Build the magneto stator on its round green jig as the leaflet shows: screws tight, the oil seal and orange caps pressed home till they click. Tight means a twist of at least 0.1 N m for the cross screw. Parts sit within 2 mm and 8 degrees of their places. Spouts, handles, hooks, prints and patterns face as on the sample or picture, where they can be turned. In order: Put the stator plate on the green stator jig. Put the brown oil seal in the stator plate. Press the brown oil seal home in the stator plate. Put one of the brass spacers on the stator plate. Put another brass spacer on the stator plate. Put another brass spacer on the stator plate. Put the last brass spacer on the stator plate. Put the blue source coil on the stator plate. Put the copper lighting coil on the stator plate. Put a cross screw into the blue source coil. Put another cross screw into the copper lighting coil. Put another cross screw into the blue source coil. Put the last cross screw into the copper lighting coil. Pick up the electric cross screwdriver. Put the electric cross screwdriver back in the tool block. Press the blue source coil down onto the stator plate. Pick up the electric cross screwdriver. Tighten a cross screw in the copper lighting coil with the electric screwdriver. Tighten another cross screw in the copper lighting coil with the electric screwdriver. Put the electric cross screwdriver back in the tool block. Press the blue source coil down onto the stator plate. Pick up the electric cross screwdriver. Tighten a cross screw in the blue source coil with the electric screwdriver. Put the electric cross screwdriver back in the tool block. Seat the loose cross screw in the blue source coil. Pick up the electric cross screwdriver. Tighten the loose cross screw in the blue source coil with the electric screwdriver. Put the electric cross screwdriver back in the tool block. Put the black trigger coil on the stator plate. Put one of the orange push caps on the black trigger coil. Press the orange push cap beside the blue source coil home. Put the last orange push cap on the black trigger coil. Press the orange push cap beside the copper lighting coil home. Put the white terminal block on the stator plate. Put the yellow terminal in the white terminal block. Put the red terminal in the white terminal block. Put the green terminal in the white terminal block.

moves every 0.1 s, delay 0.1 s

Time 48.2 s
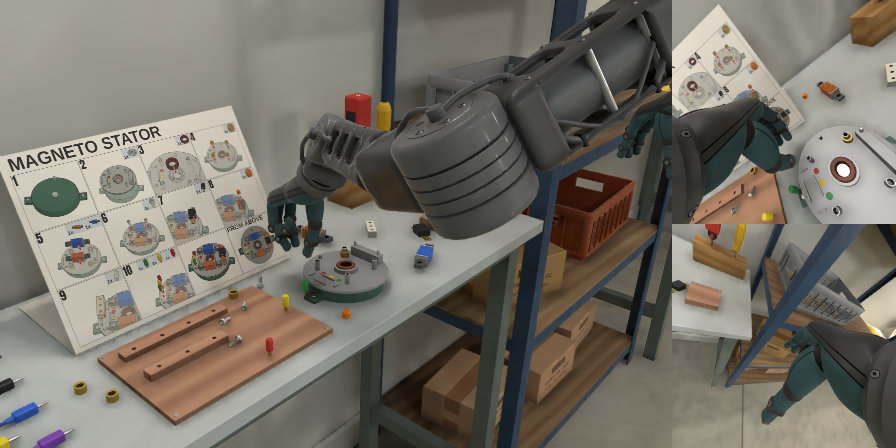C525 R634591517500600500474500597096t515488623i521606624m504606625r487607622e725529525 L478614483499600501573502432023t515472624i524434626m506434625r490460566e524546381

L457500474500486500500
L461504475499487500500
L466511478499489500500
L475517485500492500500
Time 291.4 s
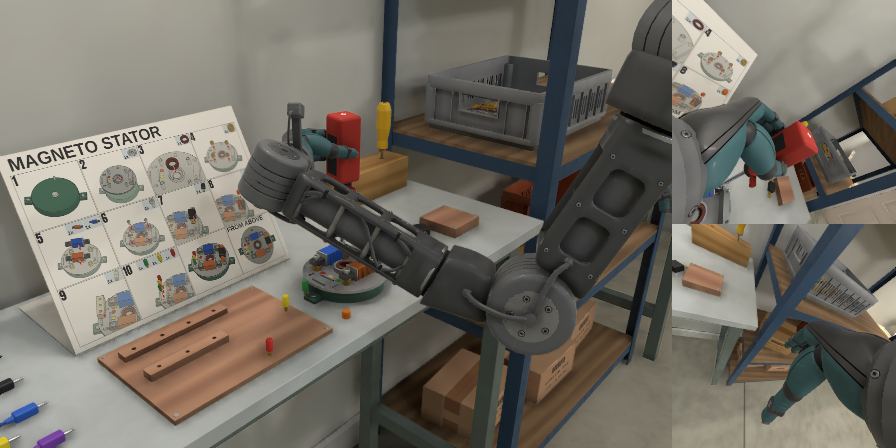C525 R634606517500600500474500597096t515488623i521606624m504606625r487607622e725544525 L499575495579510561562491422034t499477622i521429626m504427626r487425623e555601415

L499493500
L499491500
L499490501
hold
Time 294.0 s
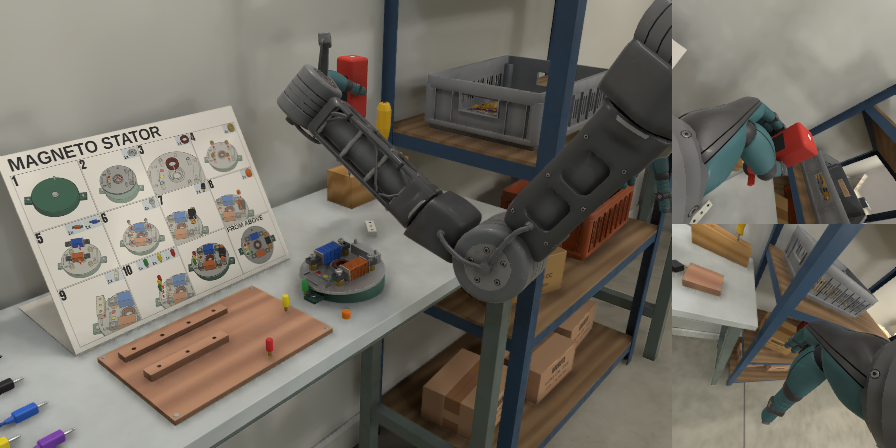C525 R634606517500600500474500597096t515488623i521606624m504606625r487607622e725544525 L504560541570509571571485432034t499477621i521430626m504427627r486424622e550594439

L506499551499495499500
L506500551499495499500
L505500551499495499500
L505504548499495499500
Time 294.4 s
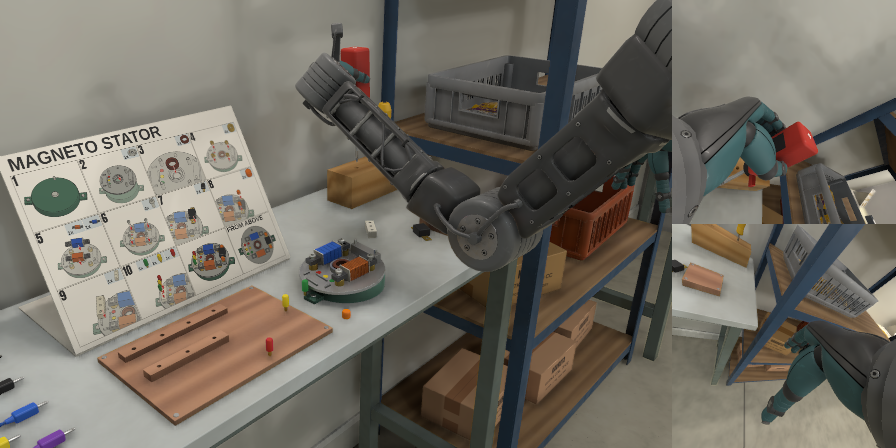C525 R634606517500600500474500597096t515488623i521606624m504606625r487607622e725544525 L506561562565509575576483437034t500477622i521430626m504427627r486424622e551589452

L504509542499496499500
L503516527499497499500
L501519512
L500515502
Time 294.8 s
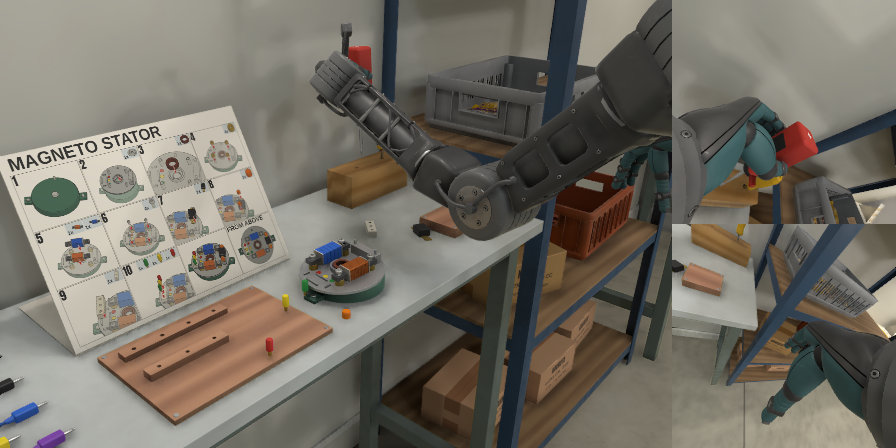C525 R634606517500600500474500597096t515488623i521606624m504606625r487607622e725544525 L507565577562509578578481441034t500477622i521429626m504427627r486424622e553586459

L500505500
hold
hold
hold
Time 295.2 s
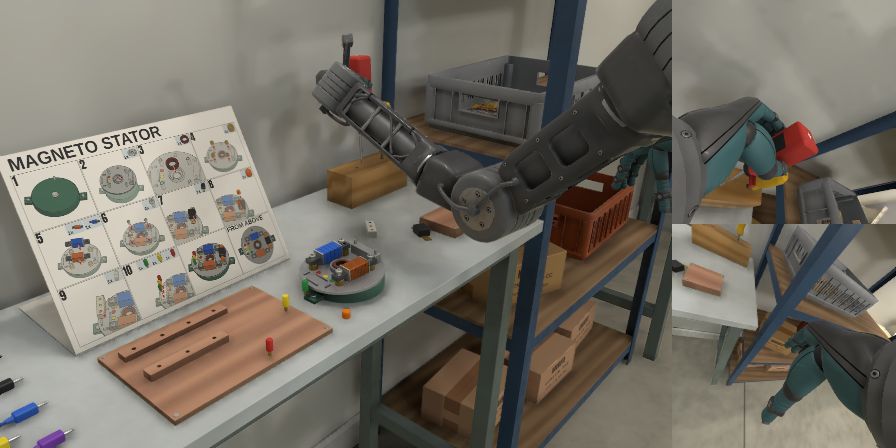C525 R634606517500600500474500597096t515488623i521606624m504606625r487607622e725544525 L507568578561509578578481441034t500477622i521429626m504427627r486424622e554586459

L500500500
hold
hold
L500503500503501503500
L500506500506503506500
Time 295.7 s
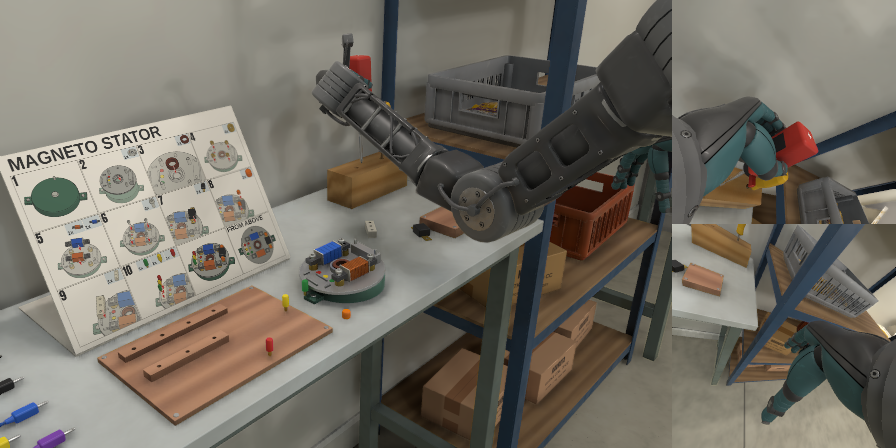C525 R634606517500600500474500597096t515488623i521606624m504606625r487607622e725544525 L508568578561509578578482441034t500477622i521429626m504427627r486424622e554586459

L500509500505502505500
L499510500
L500512500
L500511500
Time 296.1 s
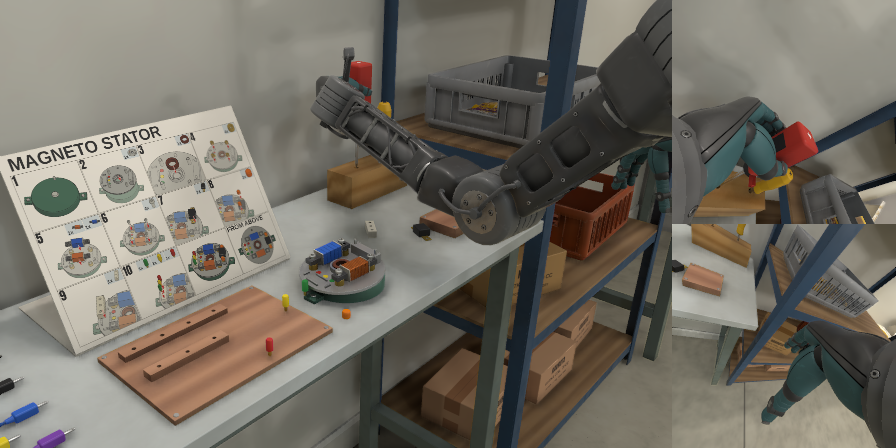C525 R634606517500600500474500597096t515488623i521606624m504606625r487607622e725544525 L508573577563509578578489438034t500477622i521429626m504427627r486424622e555587458

L499507500
hold
hold
hold
